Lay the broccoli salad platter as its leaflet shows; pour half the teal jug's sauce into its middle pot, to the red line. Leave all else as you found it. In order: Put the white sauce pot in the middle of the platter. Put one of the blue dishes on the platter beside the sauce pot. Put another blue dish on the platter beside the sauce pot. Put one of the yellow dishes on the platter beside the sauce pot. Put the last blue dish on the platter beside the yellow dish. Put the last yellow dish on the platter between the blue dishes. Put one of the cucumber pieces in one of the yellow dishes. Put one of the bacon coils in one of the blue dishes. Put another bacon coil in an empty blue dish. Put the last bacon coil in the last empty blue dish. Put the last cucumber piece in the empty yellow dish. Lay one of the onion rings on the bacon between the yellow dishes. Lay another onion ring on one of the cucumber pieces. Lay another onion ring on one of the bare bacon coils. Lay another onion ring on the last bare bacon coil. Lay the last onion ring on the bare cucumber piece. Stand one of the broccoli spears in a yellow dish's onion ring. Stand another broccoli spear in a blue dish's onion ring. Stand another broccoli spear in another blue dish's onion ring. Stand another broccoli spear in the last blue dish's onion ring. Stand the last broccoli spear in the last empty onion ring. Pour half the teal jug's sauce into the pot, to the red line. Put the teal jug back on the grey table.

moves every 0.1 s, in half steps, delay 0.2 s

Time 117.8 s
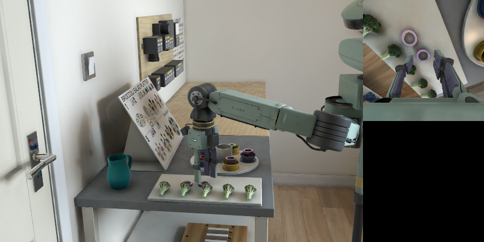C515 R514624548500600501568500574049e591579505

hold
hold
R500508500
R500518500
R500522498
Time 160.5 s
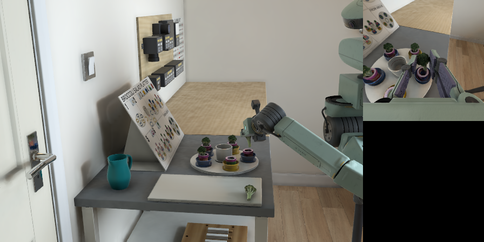C515 R555607595490545589599498512029e627619493

R491530496
R498530499
R500528500
R500526500
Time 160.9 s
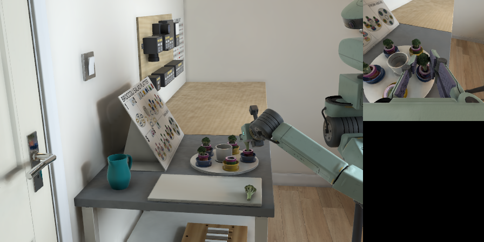C515 R554613595490545589599498512029e627623493

R500516500
hold
hold
R500498500500500500516
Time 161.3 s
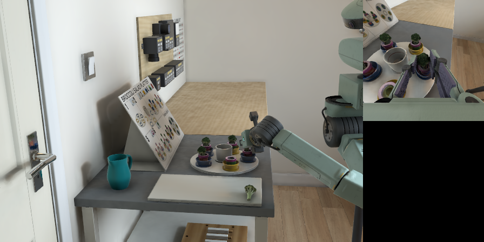C515 R554616595490545589599498512029e628626494

hold
R500500500
hold
hold
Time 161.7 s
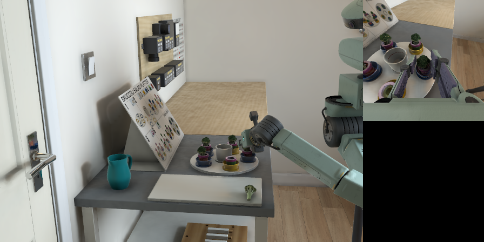C515 R554616595490545589599498512042e628625494

hold
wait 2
R500484500
R500464498498502500500
R499442488485504499500e472424488
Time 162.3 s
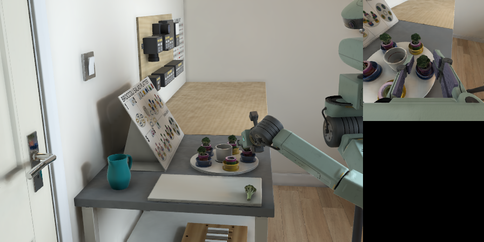C515 R554614595490545589599498512045e628625494

R498426474470508497500e460380487
R494436450458512498500
R490456424452514499500
R487476402449514500500
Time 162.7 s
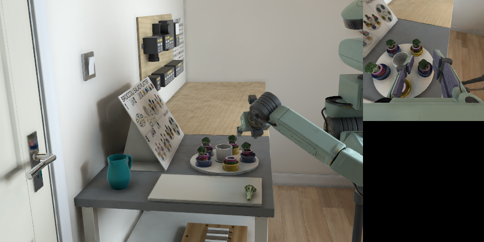C515 R553601588495562578600499507045e621604492

R486490390447514500500e495410512
R485500378445514501500
R485506378447514502500e505434513
R484514382445514503500e521420518
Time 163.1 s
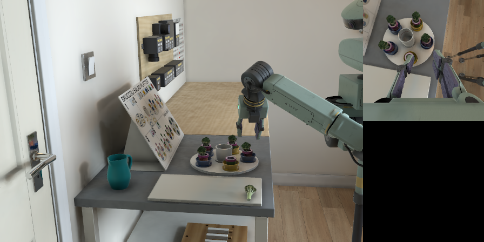C515 R551598566502587550600500497045e619585494

R486522388444514505500e525424519
R489534402444514507500
R489548412445514509500
R492564430447512509500
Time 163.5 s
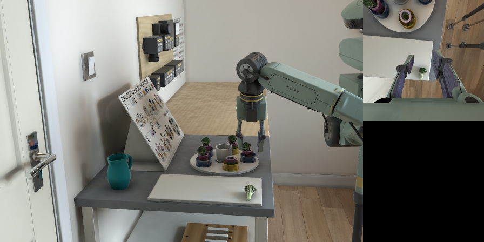C515 R548604540501600507599500485045e623572497

R494572450453512509500
R497564470465510508500
R499546486479506505500
R499524494488502503500
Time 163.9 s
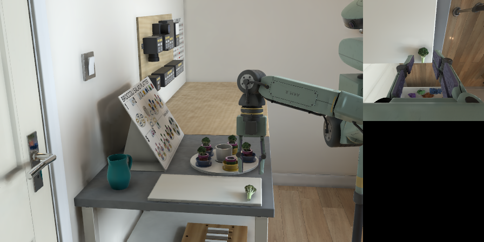C515 R547616532495598480598500478045e625571497

R500510498
hold
hold
R498516500500502500500
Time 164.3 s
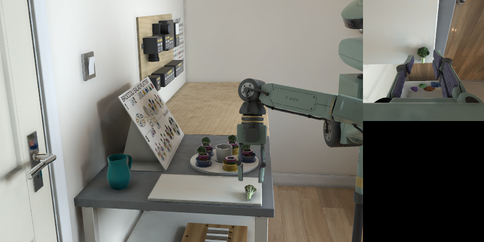C515 R547619531494597475597500477045e625571497

R499532502500504500500
R499540502
R500536500
R500522500
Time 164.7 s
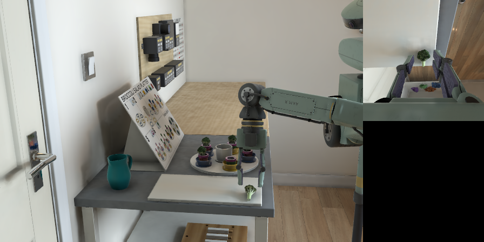C515 R547624531494597475597500476045e625574496

hold
hold
R500500500500500500480
hold
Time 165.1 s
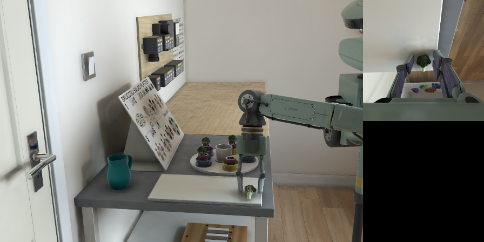C515 R547627531494597475597500476045e625575496

hold
hold
hold
hold
